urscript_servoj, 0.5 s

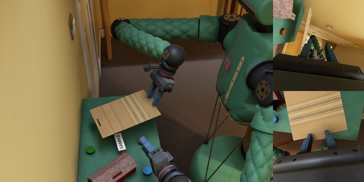R joints 88 17 -73 129 -108 106 91, 536 117 132, 42 10 -90, 26 -97 1, 38. L joints 17 29 26 122 -71 82 68, 616 387 174, 38 -93 0, 16 7 98, 40. Torso joints 457. Camera 719 1082 1008, -9 -76 -65, -99 15 -3
servoj([1.5397, 0.2969, -1.2801, 2.2596, -1.8794, 1.8523, 1.5931]) # right
rq_move(166) # right
servoj([0.3048, 0.5064, 0.4593, 2.1334, -1.2311, 1.4311, 1.1929]) # left
rq_move(162) # left
set_torso([0.457])

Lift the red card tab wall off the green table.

servoj([1.7569, 0.1567, -1.2877, 2.1117, -1.6116, 1.7437, 1.5752]) # right
rq_move(189) # right
servoj([0.3157, 0.5085, 0.4408, 2.1303, -1.2373, 1.4320, 1.1933]) # left
set_torso([0.455])
